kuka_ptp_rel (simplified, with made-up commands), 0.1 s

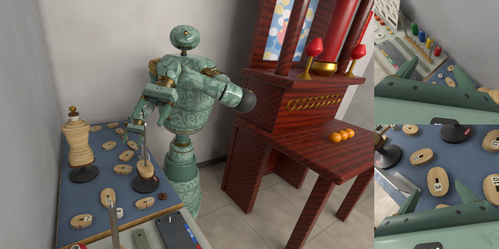R joints -7 22 -35 122 19 -64 30, 362 -83 866, 62 36 -70, 51 -86 1, 88. L joints 88 64 -66 117 84 -108 101, 543 359 1236, 72 25 -65, 33 -94 0, 88. Torso joints 407. Base. Camera 869 835 1485, -67 -61 -42, -70 71 8

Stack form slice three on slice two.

R: PTP_REL {A1 1.40, A2 -1.27, A3 -0.31, A4 -3.20, A5 -0.73, A6 1.53, A7 -0.32}
L: PTP_REL {A1 -0.02, A2 -0.13, A3 -0.04, A4 -0.20, A5 -0.08, A6 0.06, A7 -0.09}
